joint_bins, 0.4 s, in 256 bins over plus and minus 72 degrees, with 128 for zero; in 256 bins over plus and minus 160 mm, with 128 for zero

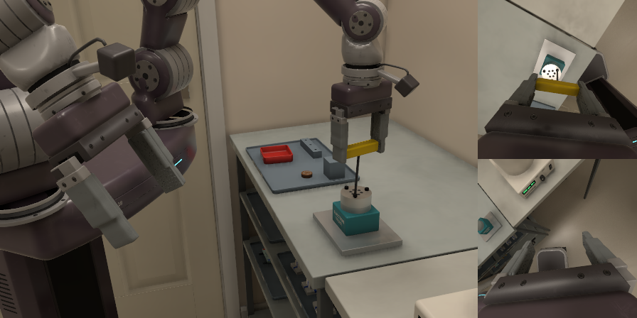R joints 27 -19 7 144 39 30 118, 322 -245 280, 47 11 -87, 8 -99 -8, 94. L joints 1 16 26 92 0 47 140, 454 198 185, -1 0 -100, -63 -78 1, 75. Torso joints 697. Base. Camera 601 -594 503, -40 83 -38, 91 41 -7

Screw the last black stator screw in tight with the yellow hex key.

128 128 128 128 128 128 128 255 128 127 128 129 128 127 50 176 128 128 128 128
